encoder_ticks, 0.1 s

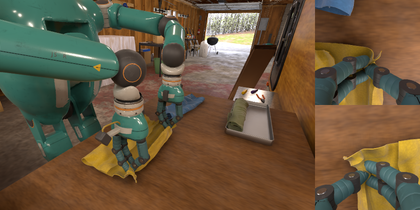R joints 80 45 -78 83 83 -77 -125, 510 -152 832, 0 -1 -100, -100 0 0, 0, tips 0 -7 145, 12 2 147, -12 4 147. L joints 85 36 -83 82 -95 75 64, 494 73 833, 1 0 -100, 100 -1 1, 0, tips 0 5 145, 12 -5 147, -12 -5 147. Torso joints 481. Base. Camera 725 -394 1138, -47 78 -41, 85 53 3
2957,2560,1158,2995,2992,1170,628,0,0,-7,145,12,2,147,-12,4,147,3019,2462,1098,2985,963,2899,2773,0,0,5,145,12,-5,147,-12,-5,147,481,0,0,2048

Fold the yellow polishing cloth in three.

2959,2564,1160,3003,2995,1164,633,0,0,20,128,12,-20,134,-12,-20,134,3022,2466,1100,2994,967,2904,2776,0,0,-24,127,12,18,134,-12,20,133,481,0,0,2048
